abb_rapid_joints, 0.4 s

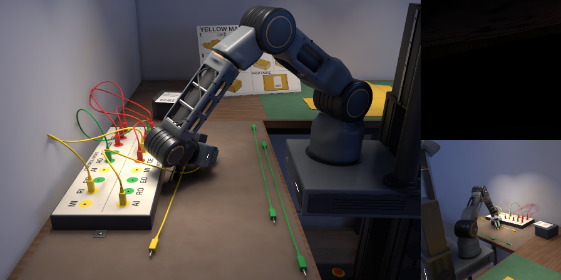R joints -28 47 93 -26 99 -17, 408 94 23, -49 -75 -45, 83 -55 2, 12. Torso joints 437. Base. Camera 373 971 442, 3 -92 -40, -100 -4 0
MoveAbsJ [-28.1,46.7,92.8,-25.9,99.5,-17.5], vmax, fine, tool0;
g_MoveTo 12.1;
Set_torso [437.2];
Set_base [0.0,0.0,0.0];

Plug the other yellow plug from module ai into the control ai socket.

MoveAbsJ [-27.9,45.5,93.1,-26.1,99.7,-17.8], vmax, fine, tool0;
g_MoveTo 0.0;
Set_base [0.1,0.0,0.0];
